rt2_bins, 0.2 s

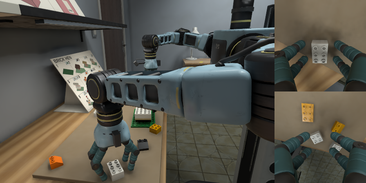R 393 -208 898, 0 0 -100, 33 -94 0, 39, tips 19 -28 131, 19 28 130, -19 27 130, -19 -27 131. L 423 353 833, 0 0 -100, -81 -59 0, 55, tips 19 34 131, 19 -37 131, -19 -35 131, -19 36 131. Base. Camera 285 691 1157, 19 -93 -32, -98 -19 -4

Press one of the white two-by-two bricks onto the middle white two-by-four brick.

0 120 129 120 127 128 170 160 128 128 128 128 128 128 128 128 128 128 128 128 128 128 128 128 128 128 177 128 122 128 128 134 128 128 134 128 128 122 128 128 128 128
